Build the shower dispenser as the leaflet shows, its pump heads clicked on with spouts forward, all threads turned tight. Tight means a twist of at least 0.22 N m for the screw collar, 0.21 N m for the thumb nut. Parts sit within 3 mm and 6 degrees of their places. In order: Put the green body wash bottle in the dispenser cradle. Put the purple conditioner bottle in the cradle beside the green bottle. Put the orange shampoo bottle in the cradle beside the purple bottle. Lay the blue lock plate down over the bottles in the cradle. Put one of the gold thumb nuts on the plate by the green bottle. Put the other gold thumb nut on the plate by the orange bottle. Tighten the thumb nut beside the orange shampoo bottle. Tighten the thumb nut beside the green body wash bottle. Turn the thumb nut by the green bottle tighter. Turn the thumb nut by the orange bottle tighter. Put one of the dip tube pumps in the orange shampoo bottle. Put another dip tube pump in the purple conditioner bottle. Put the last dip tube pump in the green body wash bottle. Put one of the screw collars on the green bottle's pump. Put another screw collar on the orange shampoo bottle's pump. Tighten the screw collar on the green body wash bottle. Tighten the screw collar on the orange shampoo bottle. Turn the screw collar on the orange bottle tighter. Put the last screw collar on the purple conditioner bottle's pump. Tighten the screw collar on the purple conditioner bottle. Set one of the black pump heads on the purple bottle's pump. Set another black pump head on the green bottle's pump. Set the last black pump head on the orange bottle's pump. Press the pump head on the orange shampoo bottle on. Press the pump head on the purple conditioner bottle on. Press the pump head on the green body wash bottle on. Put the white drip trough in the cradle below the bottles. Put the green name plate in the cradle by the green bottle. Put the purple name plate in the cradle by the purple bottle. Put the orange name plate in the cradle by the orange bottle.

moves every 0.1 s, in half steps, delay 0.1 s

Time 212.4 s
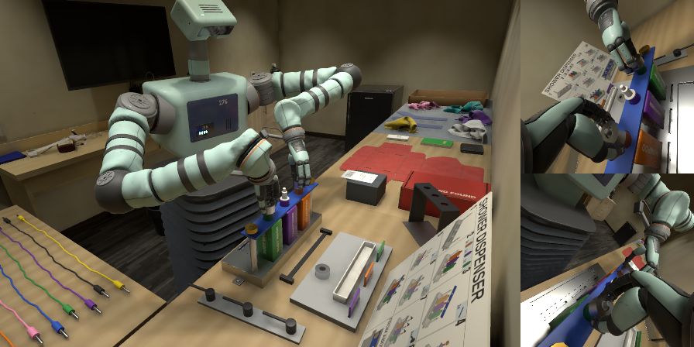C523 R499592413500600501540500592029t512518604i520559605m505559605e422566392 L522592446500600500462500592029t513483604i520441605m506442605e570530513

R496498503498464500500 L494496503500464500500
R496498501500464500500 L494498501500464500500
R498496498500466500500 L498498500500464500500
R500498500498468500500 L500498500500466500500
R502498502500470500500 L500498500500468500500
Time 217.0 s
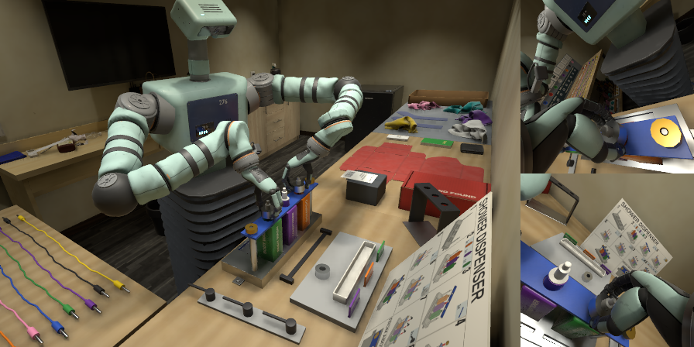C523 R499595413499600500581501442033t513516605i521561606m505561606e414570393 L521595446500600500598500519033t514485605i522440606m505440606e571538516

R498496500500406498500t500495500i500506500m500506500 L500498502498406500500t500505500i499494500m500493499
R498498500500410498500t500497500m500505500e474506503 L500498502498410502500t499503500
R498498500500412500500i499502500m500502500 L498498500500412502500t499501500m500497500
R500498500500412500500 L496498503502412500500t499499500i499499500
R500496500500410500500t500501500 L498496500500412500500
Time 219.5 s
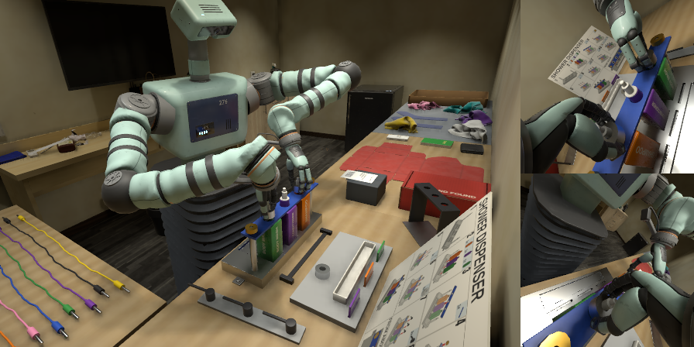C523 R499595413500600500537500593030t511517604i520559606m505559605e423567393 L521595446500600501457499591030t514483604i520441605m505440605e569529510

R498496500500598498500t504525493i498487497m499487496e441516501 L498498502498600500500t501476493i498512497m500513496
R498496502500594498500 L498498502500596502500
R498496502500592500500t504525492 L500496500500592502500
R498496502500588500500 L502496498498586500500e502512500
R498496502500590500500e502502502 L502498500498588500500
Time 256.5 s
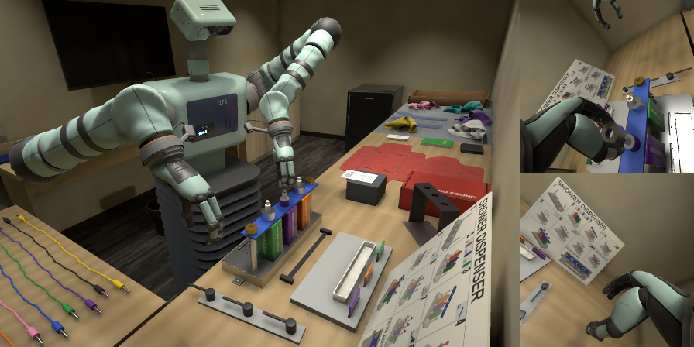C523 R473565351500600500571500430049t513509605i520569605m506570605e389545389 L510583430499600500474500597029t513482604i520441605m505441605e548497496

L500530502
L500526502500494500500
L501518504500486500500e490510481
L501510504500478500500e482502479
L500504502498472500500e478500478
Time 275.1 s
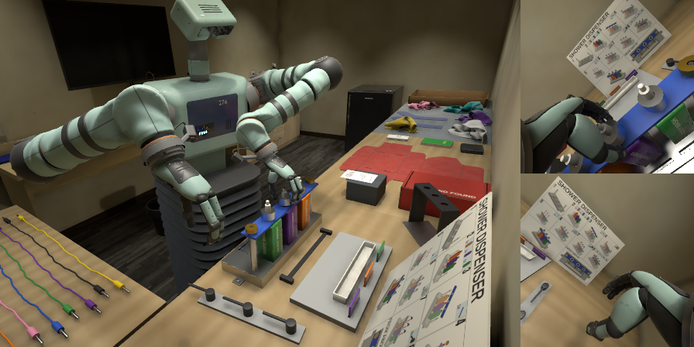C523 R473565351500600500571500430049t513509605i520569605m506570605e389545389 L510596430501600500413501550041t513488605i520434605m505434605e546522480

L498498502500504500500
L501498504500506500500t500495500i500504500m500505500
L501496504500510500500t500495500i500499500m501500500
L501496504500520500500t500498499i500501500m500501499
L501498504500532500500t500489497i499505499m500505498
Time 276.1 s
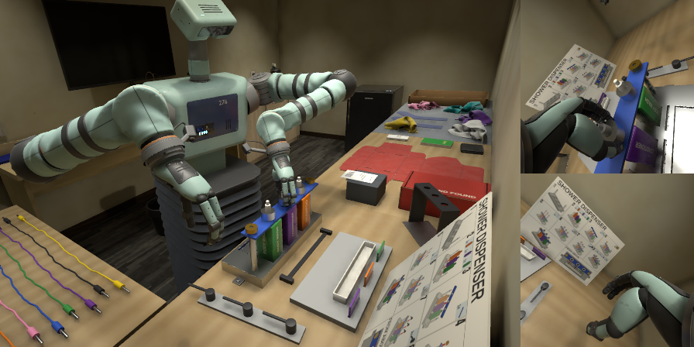C523 R473565351500600500571500430049t513509605i520569605m506570605e389545389 L510596430500600501471499596028t513480604i521440605m505439605e560533494

L499498504500596502500t502478493
L498498502500596502500
L498496502500596502500
L498496502498596500500
L498496502498596500500
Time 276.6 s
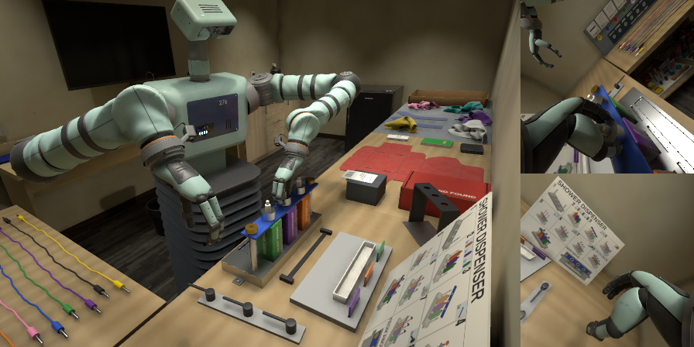C523 R473565351500600500571500430049t513509605i520569605m506570605e389545389 L510596430500600502558499581028t513480604i520440605m505439605e567536505

L498496502500598500500
L496496503500598502500
L496496503500598502500
L496496503500598500500
L497496505500598500500
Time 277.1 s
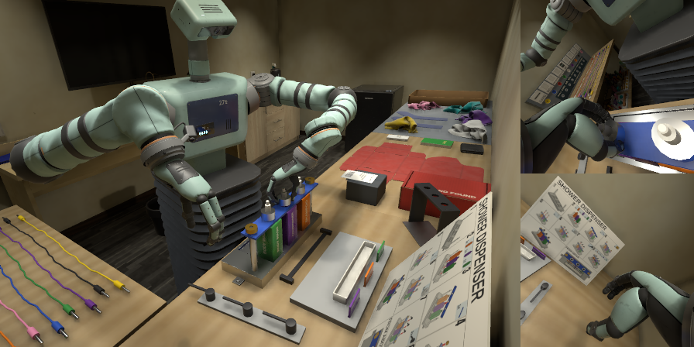C523 R473565351500600500571500430049t513509605i520569605m506570605e389545389 L510596430500600501600500502028t514480604i520440605m505440605e562546496

L497496505500592500500
L497496505500560498500t500477493m500511497
hold
hold
hold
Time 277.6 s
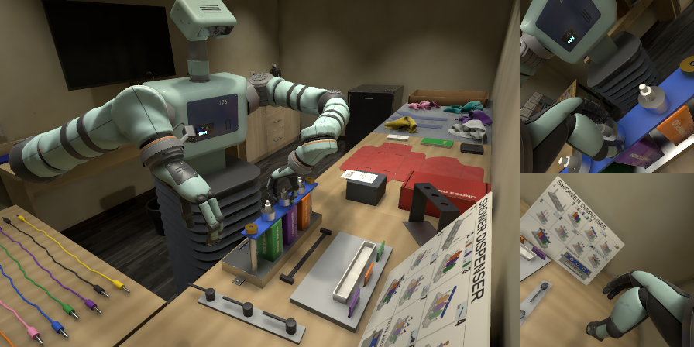C523 R473565351500600500571500430049t513509605i520569605m506570605e389545389 L510596430500600501587501451028t514481604i520440605m505441605e552546484

L499496504500496498500t499480494i499509498m500508497
L497496505500484498500t500492498i500503499m500503499
L497498505500446498500t501500500i500499500m500499500e531500533
L499498504500410500500t501501500
L501498506500396500500t501501500i500498500m500498500
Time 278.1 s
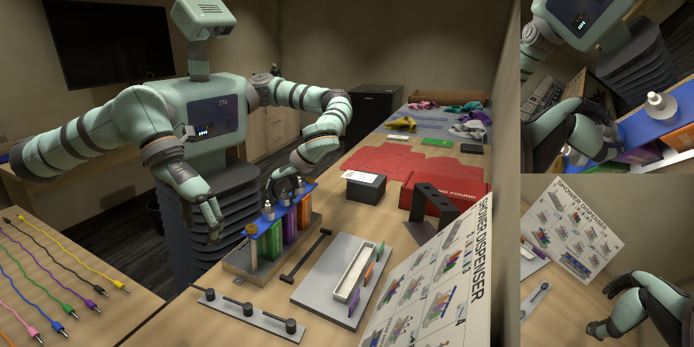C523 R473565351500600500571500430049t513509605i520569605m506570605e389545389 L510596430501600501597499478031t513483604i520440605m505440605e555546488

L501498506500392500500t501501500i500497500m500497500
L501498504500390500500t501504500i500495500m500495500e537462558
L500496502498400500500t500504500
L498496502498440500500t499503500
L498496502498480500500t499501500m501499500
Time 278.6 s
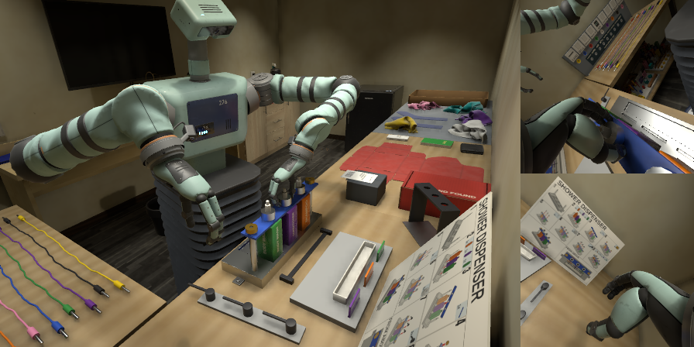C523 R473565351500600500571500430049t513509605i520569605m506570605e389545389 L510596430500600501575499567040t514487605i520435605m505435605e567539504

Lt499500500
hold
hold
hold
L499496506
hold
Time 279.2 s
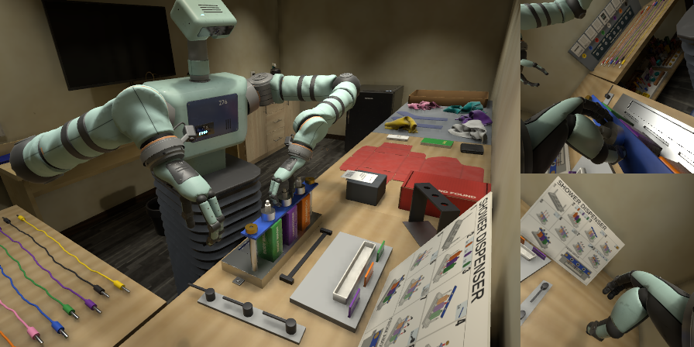C523 R473565351500600500571500430049t513509605i520569605m506570605e389545389 L510596430500600500572500570041t513488605i520434605m506434605e567537505

hold
hold
L500498502500502500500t500495500i500505501m500505500
L501498504500504500500
L501498504500506500500t500495500m500505500
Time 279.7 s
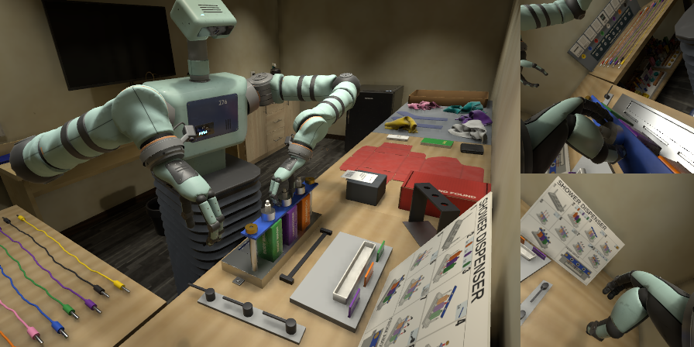C523 R473565351500600500571500430049t513509605i520569605m506570605e389545389 L510596430500600500573500569037t513486605i520436605m506437605e567537505

L500496502500510500500t500495500i500506500m500505500
L498496502500520500500t499500500i500507500m500501500
L498498502500534500500i500507500
L500498502500560500500t500495499i499503499m500503499
L501498504500584500500t501484497i499506498m500507498
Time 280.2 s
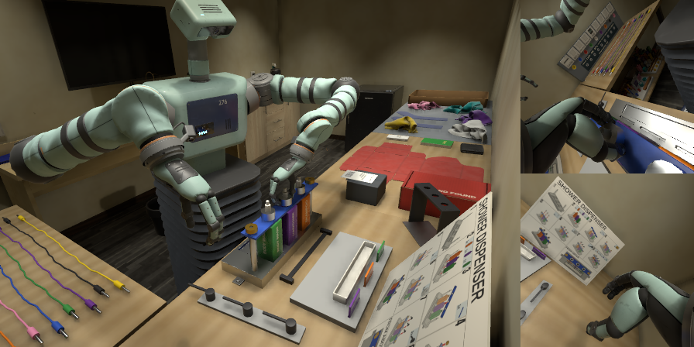C523 R473565351500600500571500430049t513509605i520569605m506570605e389545389 L510596430500600501586499551031t513485605i520443606m506439605e566540503

L500498502500594502500t501476493i498510496m499511496
L500498502500596500500t502474492i499512496m499512496
L498496502500596500500t501475492
L496496503500588500500i498513496
L496496503500554498500t500477493
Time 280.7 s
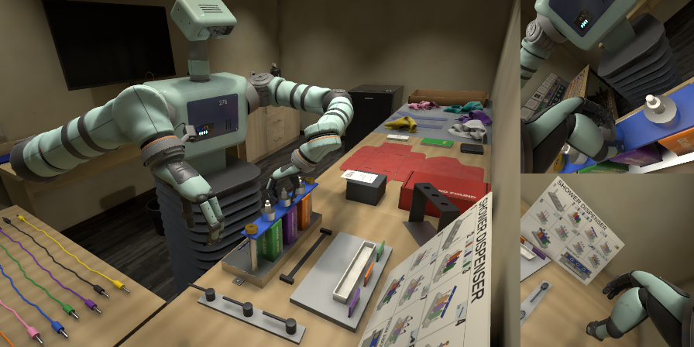C523 R473565351500600500571500430049t513509605i520569605m506570605e389545389 L510596430499600501594501465027t515481604i521443605m504441605e556547489

L496496503500518498500i498512497
hold
Lt498476492
Lt498481495i498508497m501508497
L498496502500496498500t499494499i499503499m500503499
L498496502500490498500t500501500i500499500m500499500
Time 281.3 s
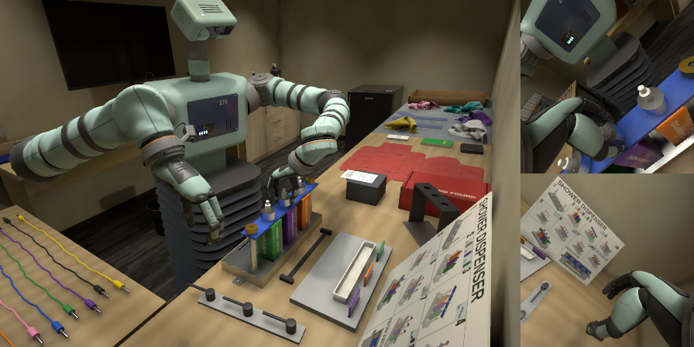C523 R473565351500600500571500430049t513509605i520569605m506570605e389545389 L510596430500600501587501450027t516482604i521444605m505441605e552546484

L498498502500478500500t500501500i500499500e510496508
L498498502500464500500t500501500i500498500m500498500
L501498504500440498500t500501500i500498500m500497500
L501498504500418500500t500504500i500493500m500494500
L501496504500408500500t499505500i500493500
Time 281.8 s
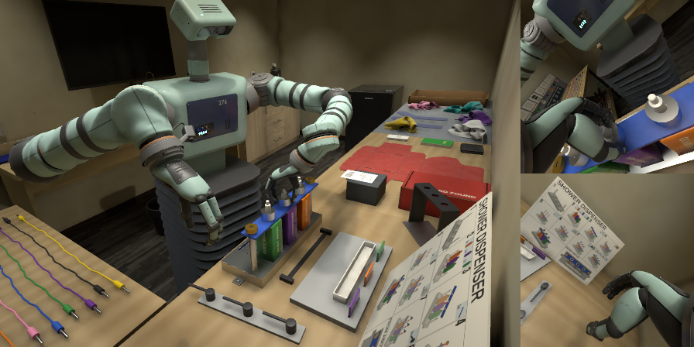C523 R473565351500600500571500430049t513509605i520569605m506570605e389545389 L510596430501600501598499478033t515485605i521441605m505439605e557546490

L501496504500406500500t498503500
L501498504498406500500t498500500m501499500e532464551
L500498502498406500500
L500496502498408500500i499500500
L499496504498408500500e502454510
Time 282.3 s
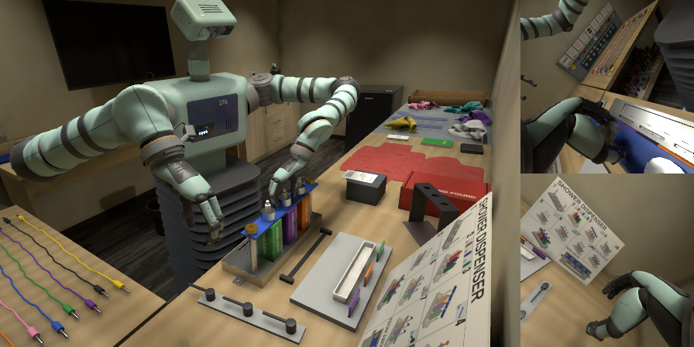C523 R473565351500600500571500430049t513509605i520569605m506570605e389545389 L510597430501600501572499569042t513488605i521434605m505434605e567534505

L499496504500406500500
L498496500498412500500
L500496498496446501500
L502494500498480500500
hold
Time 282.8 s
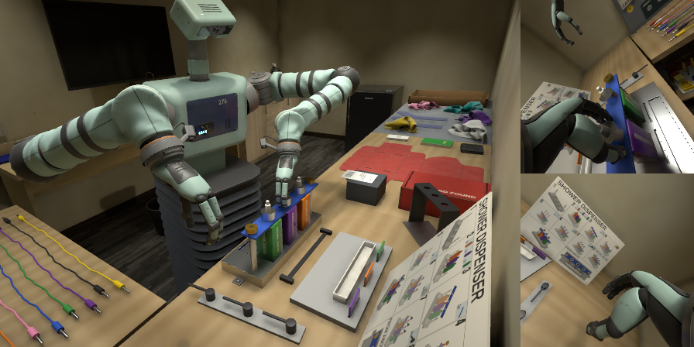C523 R473565351500600500571500430049t513509605i520569605m506570605e389545389 L510596430500600500514500599041t513488605i520434605m506434605e566532503

hold
Lt499497500i500503500m500503500
Lt499495500i500505500m500505500
L500498502i500505500m500505500
Lt500495500i500506500m500505500
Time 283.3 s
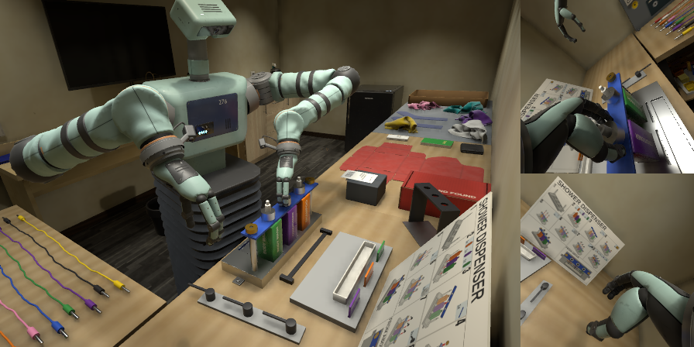C523 R473565351500600500571500430049t513509605i520569605m506570605e389545389 L510596430500600500512500599035t513485605i520437606m506437605e565532503

Lt500495500i500505500m499500500
Lt500499500i500501500m500501500
Lt501489497i500505498m500506498
Lt502479494i499510497m500511496
hold
Li499510498m500511497
L499498504500502500500
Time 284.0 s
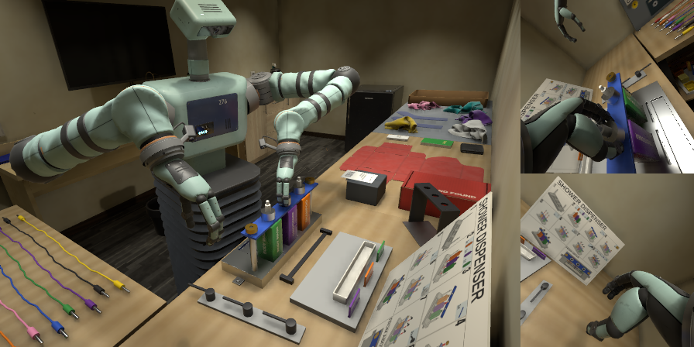C523 R473565351500600500571500430049t513509605i520569605m506570605e389545389 L510596430500600500512500599029t513481604i520440605m505440605e565532502

L501498504500506500500t502480495i498511498
L500496502500512500500t502479494
L500498502500526500500i498511497
L501498504500538500500t501478493m499511496
L501498506500554500500t501477493
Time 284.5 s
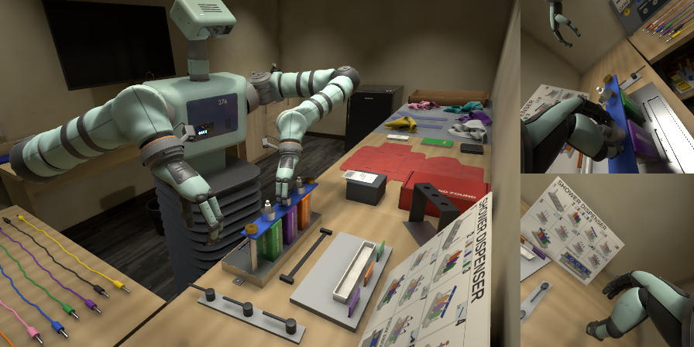C523 R473565351500600500571500430049t513509605i520569605m506570605e389545389 L510596430500600500523500597028t513481604i520441605m506440605e566532503

L499498504500562500500t501475492i498513497m500513496
L500498502500540500500t502473491i498515496m500514495
L500498502500514500500
hold
Lt501473490
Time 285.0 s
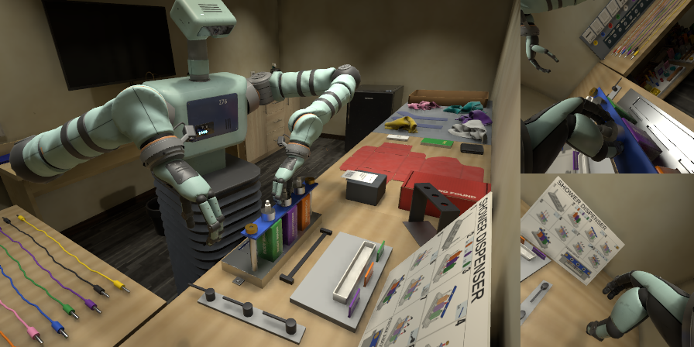C523 R473565351500600500571500430049t513509605i520569605m506570605e389545389 L510596430500600501557500582028t513481604i520441605m505440605e566531504

hold
L499498504500508500500
L499498504500514500500
L500498502500516500500
L500498502500518500500
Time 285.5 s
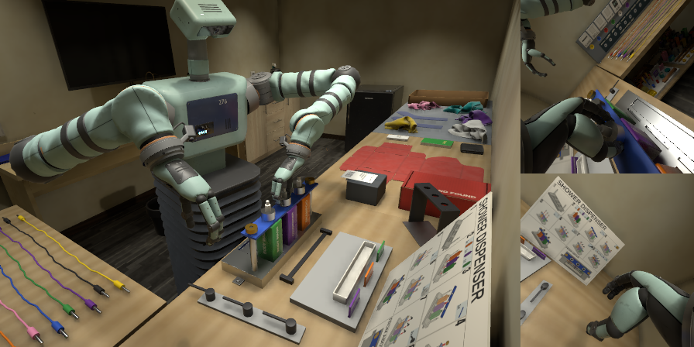C523 R473565351500600500571500430049t513509605i520569605m506570605e389545389 L510596430500600501564499577028t513481604i520441605m505440605e566532504

L499496504500518500500
L501496504500516500500
L500498502500516500500
L499498504500516500500
L499496504500510500500
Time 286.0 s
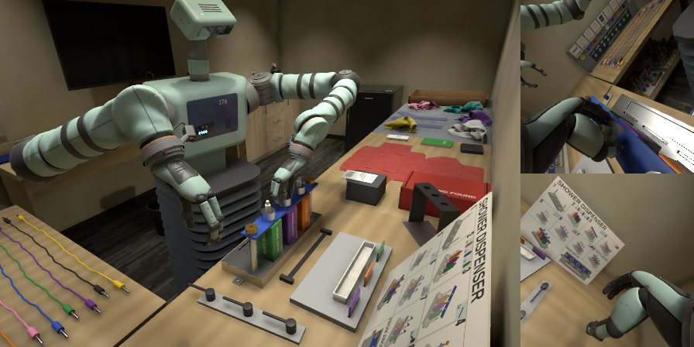C523 R473565351500600500571500430049t513509605i520569605m506570605e389545389 L510596430500600501575500566028t514481604i520441605m505440605e566535504

Lt499473491
hold
hold
L499498504500508500500
L501498504500516500500t498473491
L501498504500518500500
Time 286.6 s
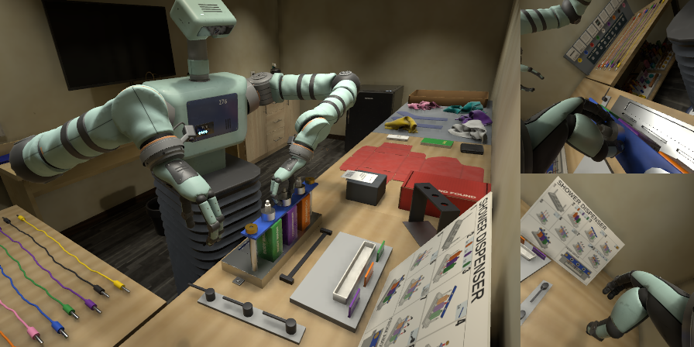C523 R473565351500600500571500430049t513509605i520569605m506570605e389545389 L510596430500600501578499563028t514481604i520441605m504441605e566536504

L499498504498518500500
L499498504500518500500
L499496504500518500500t496473490i499514496
L498496502500518500500
L498498502500518500500
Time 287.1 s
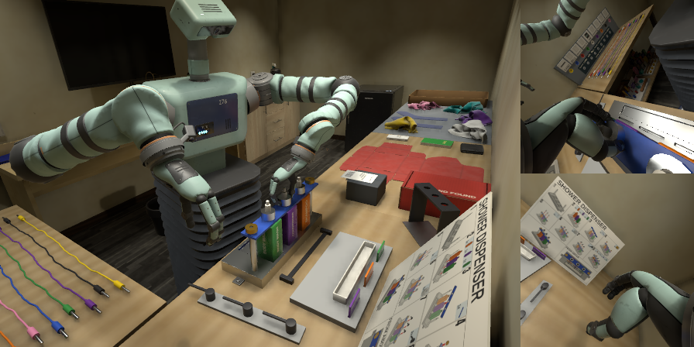C523 R473565351500600500571500430049t513509605i520569605m506570605e389545389 L510596430500600501587500548027t515481604i520441605m504441605e566540502

hold
hold
hold
L501496504500510500500t494474490m501513495
L501496504500518500500
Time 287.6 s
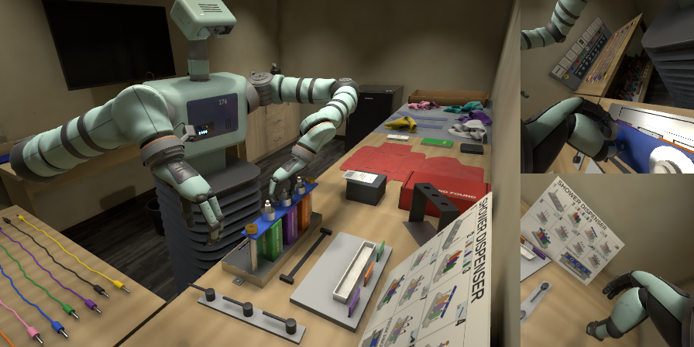C523 R473565351500600500571500430049t513509605i520569605m506570605e389545389 L510596430500600501590500543027t515481604i520441605m504441605e565540501

L498498502500518500500
L498496502500518500500
L499496504500520500500
L500498502500520500500t492474490e494502489
L500498502500520500500
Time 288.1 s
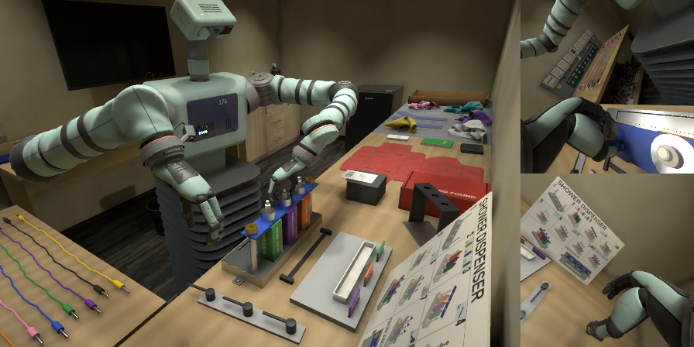C523 R473565351500600500571500430049t513509605i520569605m506570605e389545389 L510596430500600501596500529027t515481604i520442605m505441605e564543499

L498496502500518500500
hold
hold
hold
L500498502500510500500t490474490i498511497
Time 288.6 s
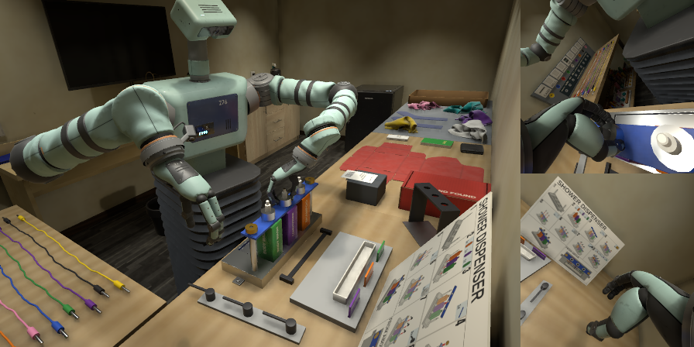C523 R473565351500600500571500430049t513509605i520569605m506570605e389545389 L510596430500600501598500519026t516480604i520443605m505440605e563543497

L500498502500518500500
L500496502500520500500
L500496500500520500500
L500498498500518500500
L499498496500518500500
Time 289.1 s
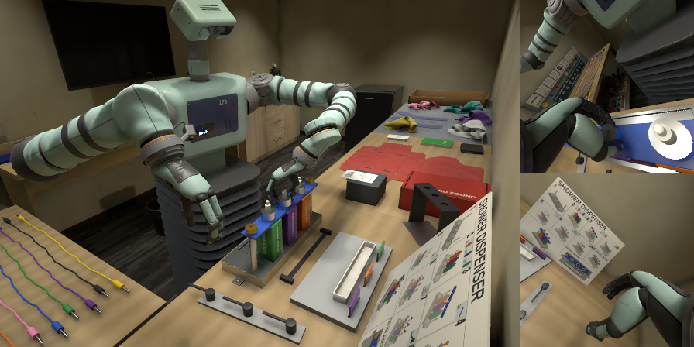C523 R473565351500600500571500430049t513509605i520569605m506570605e389545389 L510596431500600501600500506025t515480604i519445605m505440605e561544495

L499496496500520500500
L499496496498518500500t489475490i500509497
hold
L497496494500504498500
hold
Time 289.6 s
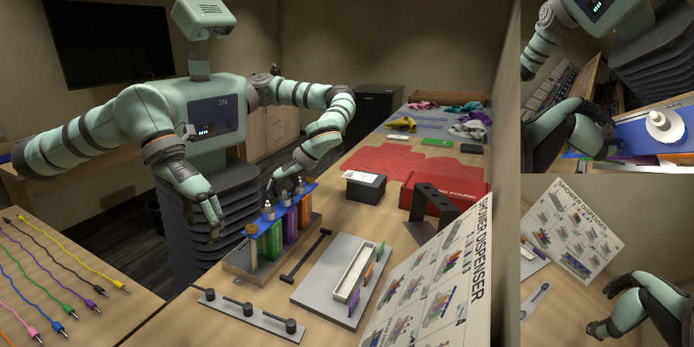C523 R473565351500600500571500430049t513509605i520569605m506570605e389545389 L510596431499600501600501493023t516479604i520446604m505440605e560545493

hold
L497496494500510500500
L497496494500518500500i498506498m500514495
L497496494500518500500
L497496494500518500500
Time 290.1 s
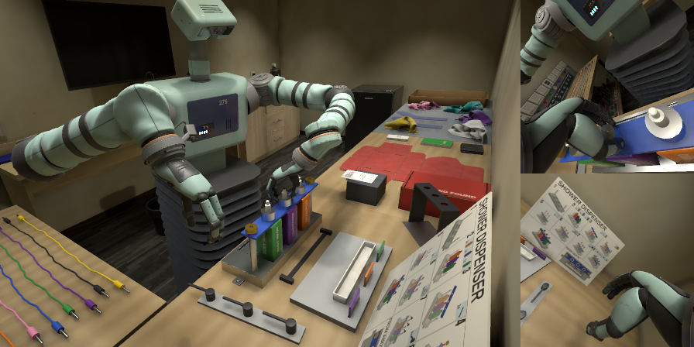C523 R473565351500600500571500430049t513509605i520569605m506570605e389545389 L510596431500600501599500487022t517478604i520446604m505440605e559545491

L497496494500520500500
L497496494500520500500t499476491i499508497m499513495
L495496493500518498500
L494496491500516498500
L495496493500510500500t494479492m500513495
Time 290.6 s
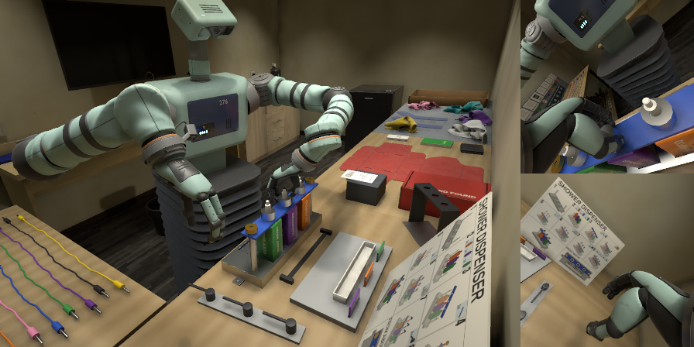C523 R473565351500600500571500430049t513509605i520569605m506570605e389545389 L510596431500600501596500470019t520475603i520447604m505441605e556545488

hold
hold
hold
R498506502500494500500 Lt495485495i499506498m500510497
R501514506500484500500t500505500i500497500m500497500 Lt497495499i500502500m500503500
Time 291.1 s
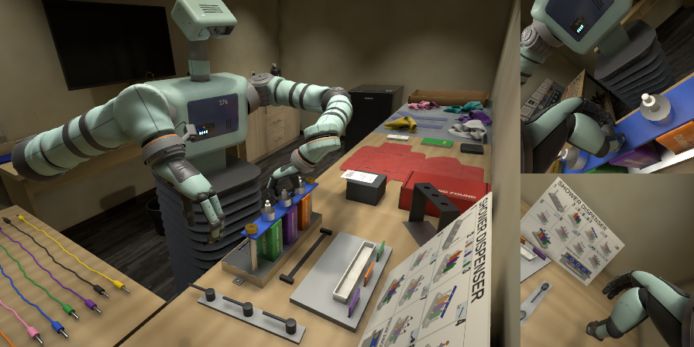C523 R473565351500600500571500430049t513509605i520569605m506570605e389545389 L510596431500600501594501466019t522475603i520447604m505441604e555545487

R504522509500476500500t500501500i500499500m500499500 Lt500501500i500499500m500499500
R507528515500468500500t500507499i500496500m500496499 L497492496t499501500i500499500m500499500
R509530517500464500500t500499500i500501500m499500500 L498474498t499501500i500498500m500498500
R510532519500464500500m500501500 L498452500t498501500i500498500m500498500
R508532521500466500500 L505428503500494500500t496506500i499495500m500495500
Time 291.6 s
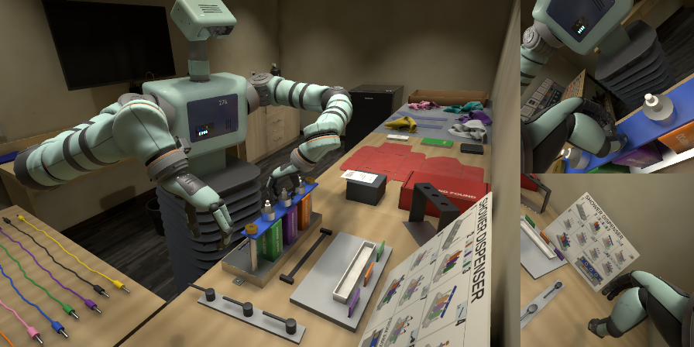C523 R475572354500600500586500449041t513513604i520567605m505567605e389550390 L510594430500600501594501466025t524478604i521443604m506439605e555544487

R508530521500466500500m500501500 L514420508500488500500t494512501i499489501m500490500e513466516
R510530522500464500500 L529444513500478500500t493511501i500490501m500493500
R512530522500464500500 L542474517500468500500t493508501i500493501
R512532520500464500500 L546488518500462500500i500496500
R512530518500464500500e523534504 L546490518500462500500t497502500i500498500
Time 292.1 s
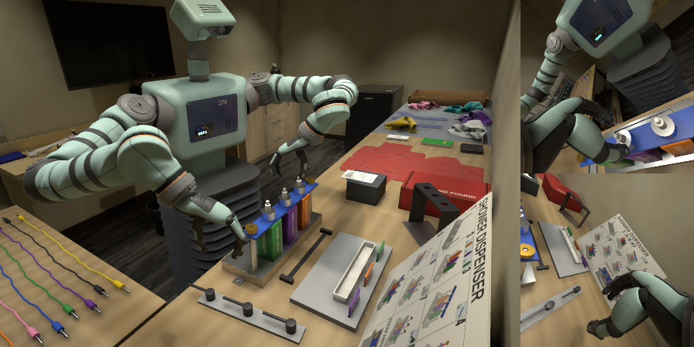C523 R478583360500600500599500485046t513511605i520569605m505569605e392559391 L517579432500600501599500486046t515490605i520432605m506430605e562536496

R510530519500464500500 L544490516500464500500
R510532521500464500500 L542490517500464500500
R510532521500464500500 L544490518500464500500
R510530521500464500500 L544490518500464500500
R510530519500466500500 L544490516500464500500
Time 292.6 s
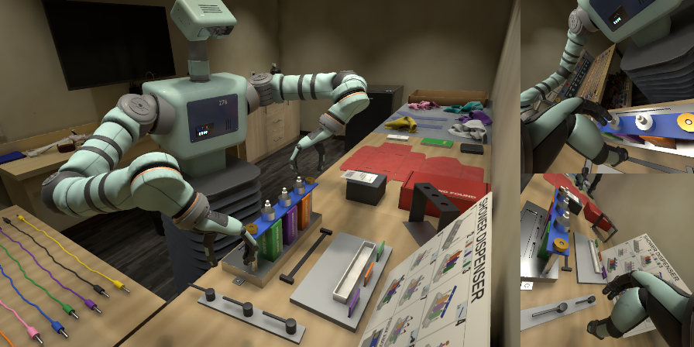C523 R481592364500600500599500517046t513511605i520569605m505569605e396565392 L528577436500600501598500518048t513491605i520431605m506430605e568535508

R510530519500466500500 L544490516500464500500
R510532521500464500500 L544490516500464500500
R510532521500464500500 L544488516500464498500
R510530519498464500500 L544488516500464498500
R507532517498466500500 L544490518500464500500
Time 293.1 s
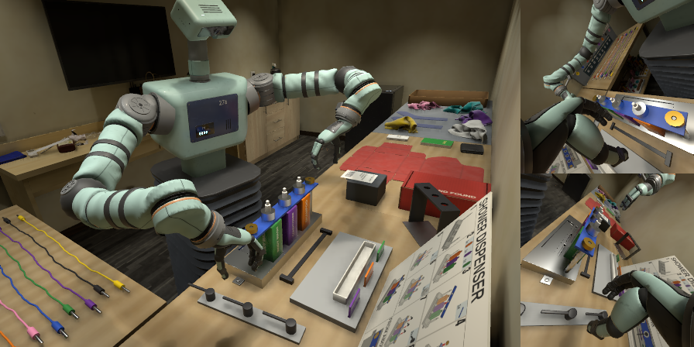C523 R484601369500600501587499549046t513511605i520569605m505569605e404570392 L541575440500600501586500551048t513491605i520431605m506430605e572532521

R507544515500476500500 L544490518500462500500e504482542
R504554509500486500500 L542490517500464500500
R499550506500492500500 L541488515500464500500
R498540502 L541490515500464500500
R498520500 L542490517500464500500
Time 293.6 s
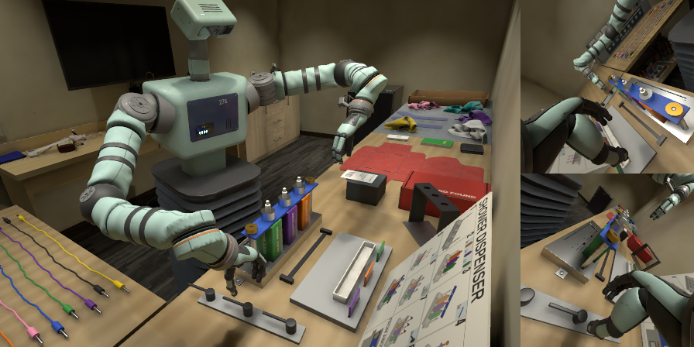C523 R485614372500600501575499566046t513510605i520569605m505569605e410575395 L553573444499600501563500578048t513491605i520431605m506430605e574528533

L544490516500464498500
R498496502 L542488517500464498500
L542488517500464500500
L543488514500462500500
L543490514500462498500
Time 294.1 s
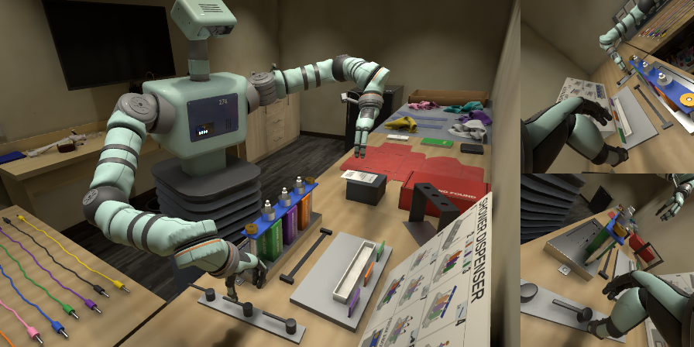C523 R485617371500600500575500566046t513510605i520569605m505569605e411576396 L566571448499600501532500595048t513491605i520431605m506430605e573525542

L542490517500464498500
L542488517500464500500
L541488515500464500500
L541490515500464498500
L541490515500464498500
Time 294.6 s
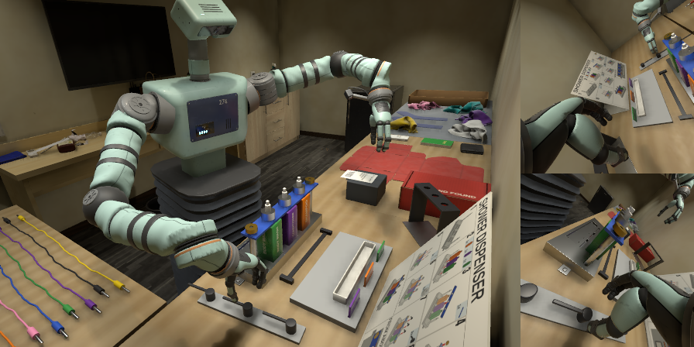C523 R485617371500600500575500566046t513510605i520569605m505569605e411576396 L578569452499600500496500600048t513491605i520431605m506430605e572521548

L542488517500464498500
L542488517500464498500
L541490515500464500500e496486501
L541490515500464500500
L539488515500466498500
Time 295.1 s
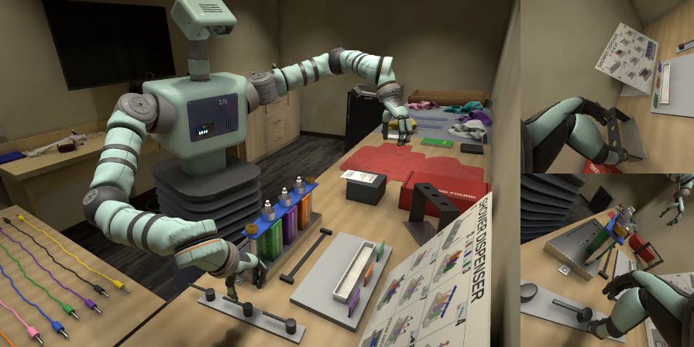C523 R485617372500600500575500566046t513510605i520569605m505569605e411576396 L591567455499600500462500593048t513491605i520431605m506430605e571519550

L531490513500472498500
L520492508500480500500
L509494504
hold
L496498501500500498500
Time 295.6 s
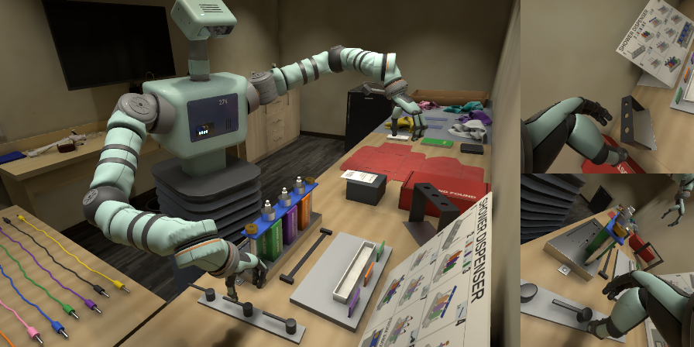C523 R485617371500600500575500566046t513510605i520569605m505569605e411576396 L599565458499600499443500582048t513491605i520431605m506430605e570517550

L496498501
hold
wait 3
R498498500 L496498499
hold
R498496500
